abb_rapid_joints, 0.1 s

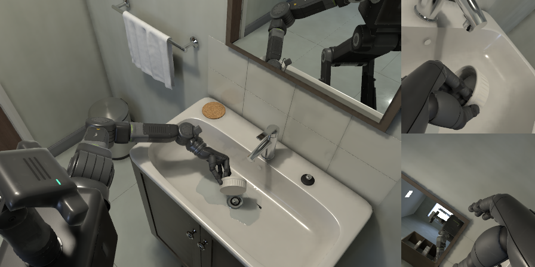R joints 35 32 -17 133 -130 40 -79, 422 -52 1248, 8 98 16, 99 -10 12, 96, tips 15 -12 123, 21 106 124, 4 106 125, -13 107 122, -28 104 102. L joints -27 56 16 87 134 -48 -5, 365 419 846, 17 -92 -34, -95 -25 20, 0, tips 17 -37 124, 20 -52 126, 4 -49 125, -12 -58 120, -28 -49 109. Torso joints 304. Camera 299 -242 1876, -1 65 -76, 100 0 -1
T_ROB_R: MoveAbsJ [35.5,32.3,-16.8,133.4,-129.6,40.4,-79.0], vmax, fine, tool0;
T_ROB_R: g_MoveTo 96.0;
T_ROB_R: Set_thumb [14.9,-12.0,123.1];
T_ROB_R: Set_index [21.1,105.6,124.2];
T_ROB_R: Set_middle [3.9,106.3,125.3];
T_ROB_R: Set_ring [-12.5,106.7,121.6];
T_ROB_R: Set_little [-28.1,104.3,102.2];
T_ROB_L: MoveAbsJ [-26.7,56.3,15.7,86.7,133.8,-48.4,-5.1], vmax, fine, tool0;
T_ROB_L: g_MoveTo 0.0;
T_ROB_L: Set_thumb [16.8,-36.7,124.2];
T_ROB_L: Set_index [20.5,-52.3,126.1];
T_ROB_L: Set_middle [3.5,-49.0,125.0];
T_ROB_L: Set_ring [-12.1,-57.9,120.0];
T_ROB_L: Set_little [-27.9,-48.8,109.4];
Set_torso [303.7];

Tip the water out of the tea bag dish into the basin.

T_ROB_R: MoveAbsJ [35.8,32.2,-16.7,133.5,-129.6,40.7,-78.8], vmax, fine, tool0;
T_ROB_L: MoveAbsJ [-27.3,57.6,13.9,85.9,139.7,-47.8,5.2], vmax, fine, tool0;
T_ROB_L: Set_thumb [19.4,-68.0,109.4];
T_ROB_L: Set_index [19.2,-31.9,116.8];
T_ROB_L: Set_middle [4.5,-41.0,120.6];
T_ROB_L: Set_ring [-12.5,-58.0,120.0];
T_ROB_L: Set_little [-27.9,-48.7,109.4];
Set_torso [302.0];
